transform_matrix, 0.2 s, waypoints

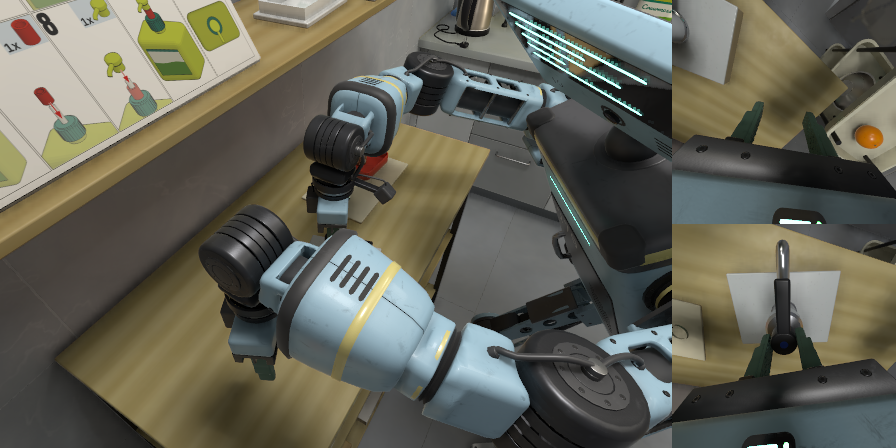R 569 2 158, 0 0 -100, 4 100 0, 32. L 650 236 189, 0 0 -100, 6 100 0, 56. Base. Camera 559 495 698, 1 -70 -71, -100 -2 0
right matrix: -0.999 0.043 0.004 0.569 0.043 0.999 0.000 0.002 -0.004 0.000 -1.000 0.158; gripper: 0.032
left matrix: -0.998 0.064 -0.001 0.650 0.064 0.998 -0.002 0.236 0.001 -0.002 -1.000 0.189; gripper: 0.056
base: 0.000 0.000 0.000

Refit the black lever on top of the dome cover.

right matrix: -0.999 0.043 0.001 0.569 0.043 0.999 0.000 0.002 -0.001 0.000 -1.000 0.148; gripper: 0.000
